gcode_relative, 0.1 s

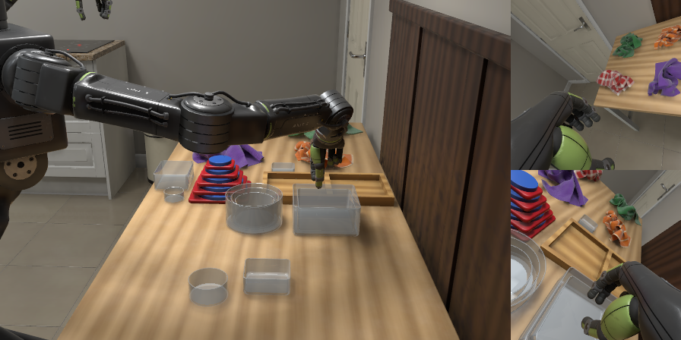R 577 -410 117, 0 0 -100, 67 74 0, 25, tips 15 27 125, 24 67 125, 6 67 126, -10 40 66, -21 40 59. L 398 370 446, 0 0 -100, -100 0 0, 55, tips 15 -12 124, 21 -82 126, 4 -82 125, -12 -83 122, -27 -84 109. Base. Camera -258 -1211 591, 58 72 -37, 78 -63 0

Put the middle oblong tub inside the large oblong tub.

T1 G91 G1 X-11.7 Y23.9 Z3.2 A-0.2 B-0.2 C0.0 S18.9
